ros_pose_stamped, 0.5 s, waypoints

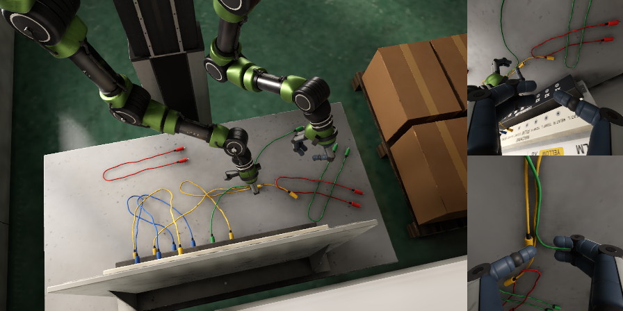R 333 215 878, -4 16 -99, -99 -15 1, 24, tips 0 -21 130, 12 20 131, -12 20 131. L 363 379 1102, 19 -19 -96, 71 71 0, 24, tips 0 21 130, 12 -20 130, -12 -20 131. Base. Camera 737 67 2153, -37 7 -93, 19 98 0
right_pose: {position: {x: 0.3334, y: 0.2152, z: 0.8778}, orientation: {x: -0.756, y: 0.649, z: 0.069, w: 0.050}}
right_gripper: {position: 0.0237}
right_thumb: {thumb_x: 0.0000, thumb_y: -0.0208, thumb_z: 0.1295}
right_index: {index_x: 0.0115, index_y: 0.0198, index_z: 0.1305}
right_middle: {middle_x: -0.0115, middle_y: 0.0200, middle_z: 0.1306}
left_pose: {position: {x: 0.3634, y: 0.3788, z: 1.1021}, orientation: {x: 0.380, y: 0.915, z: -0.051, w: 0.125}}
left_gripper: {position: 0.0239}
left_thumb: {thumb_x: 0.0000, thumb_y: 0.0208, thumb_z: 0.1296}
left_index: {index_x: 0.0115, index_y: -0.0201, index_z: 0.1305}
left_middle: {middle_x: -0.0115, middle_y: -0.0202, middle_z: 0.1305}
base: {forward: 0.0000, left: 0.0000, turn_left: 0.000}

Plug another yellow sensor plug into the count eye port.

right_pose: {position: {x: 0.3589, y: 0.2194, z: 0.8818}, orientation: {x: -0.702, y: 0.703, z: 0.077, w: 0.080}}
right_gripper: {position: 0.0246}
right_thumb: {thumb_x: 0.0000, thumb_y: -0.0207, thumb_z: 0.1294}
right_index: {index_x: 0.0115, index_y: 0.0199, index_z: 0.1305}
right_middle: {middle_x: -0.0115, middle_y: 0.0193, middle_z: 0.1306}
left_pose: {position: {x: 0.3635, y: 0.3788, z: 1.1020}, orientation: {x: 0.376, y: 0.917, z: -0.050, w: 0.127}}
left_gripper: {position: 0.0241}
left_index: {index_x: 0.0115, index_y: -0.0205, index_z: 0.1308}
left_middle: {middle_x: -0.0115, middle_y: -0.0207, middle_z: 0.1309}
base: {forward: 0.0001, left: -0.0001, turn_left: 0.000}
